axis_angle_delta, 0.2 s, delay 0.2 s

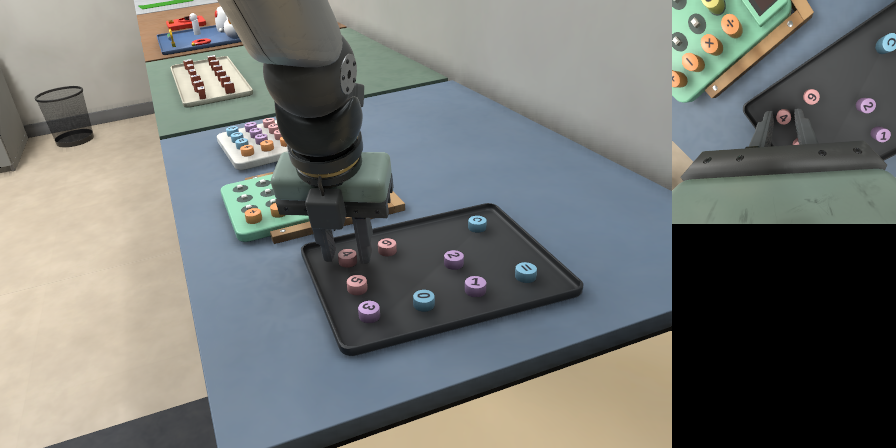R 457 439 23, 13 22 -97, 85 -52 0, 30. Camera 312 -73 369, 22 83 -51, 95 -31 -10

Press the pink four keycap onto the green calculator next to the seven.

position: 0.0 0.0 -0.2; gripper: 0.0
